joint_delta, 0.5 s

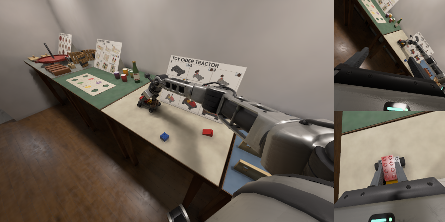R joints 71 24 -72 45 -99 45 -16, 711 -174 49, 57 34 -75, 51 -86 0, 31. L joints -15 66 71 112 -65 90 7, 334 411 372, 71 -55 -44, -39 -83 40, 110. Torso joints 330. Base. Head -26 40. Camera 116 -38 452, 68 -34 -65, -44 -90 0

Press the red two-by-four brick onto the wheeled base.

R502499500500500502502510 L500499500501500500499500 B500500500 E500500
